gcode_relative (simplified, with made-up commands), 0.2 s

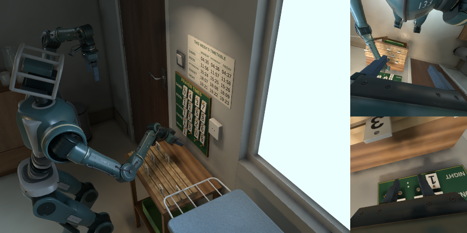R 658 -139 815, 72 -2 -70, 3 100 1, 48. L 285 47 1265, 0 0 -100, 0 100 0, 110. Camera -59 -1370 1930, 41 73 -55, 86 -50 -2

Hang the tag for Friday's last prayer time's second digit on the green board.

T1 G91 G1 X-27.0 Y-39.7 Z-4.6
